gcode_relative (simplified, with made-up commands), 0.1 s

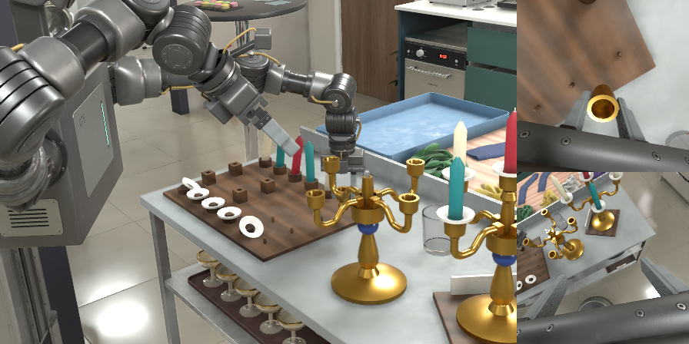R 498 -276 525, 55 30 -78, 39 -92 -8, 110. L 642 428 90, 0 1 -100, 99 -17 0, 39. Camera 541 -1300 889, -6 92 -39, 100 4 -7

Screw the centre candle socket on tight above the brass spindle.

T2 G91 G1 X-0.2 Y-2.7 Z20.3 A0.4 B0.2 C4.1 S32.9
